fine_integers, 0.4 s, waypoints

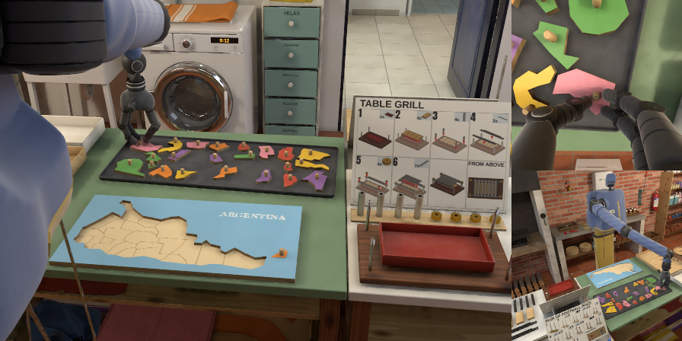R 1003 -58 838, 1 4 -100, 8 100 4, 14, tips 0 -19 177, 15 17 178, -15 17 178. Base. Camera -636 -547 1670, 86 5 -50, 5 -100 -2
100262,-5840,83809,1235,31339,692,1353,0,-1871,17677,1517,1737,17807,-1517,1726,17816,0,0,0

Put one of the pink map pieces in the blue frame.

100263,-5823,83800,1231,31334,684,0,0,-1123,17681,1517,1087,17813,-1517,897,17824,-3,1,0
